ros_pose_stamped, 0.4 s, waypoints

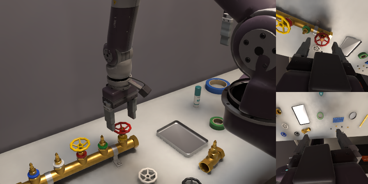R 348 -175 346, -1 0 -100, 0 -100 0, 94. L 449 211 144, 0 0 -100, 9 -100 0, 75. Camera -110 593 647, 67 -54 -51, -63 -78 -1
right_pose: {position: {x: 0.3482, y: -0.1749, z: 0.3460}, orientation: {x: -1.000, y: 0.000, z: 0.003, w: 0.002}}
right_gripper: {position: 0.0940}
left_pose: {position: {x: 0.4487, y: 0.2108, z: 0.1442}, orientation: {x: -0.999, y: -0.046, z: 0.002, w: 0.000}}
left_gripper: {position: 0.0749}

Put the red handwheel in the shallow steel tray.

right_pose: {position: {x: 0.3487, y: -0.1748, z: 0.3459}, orientation: {x: -1.000, y: 0.000, z: 0.003, w: 0.002}}
left_pose: {position: {x: 0.4497, y: 0.2107, z: 0.1150}, orientation: {x: -0.999, y: -0.046, z: 0.002, w: 0.000}}
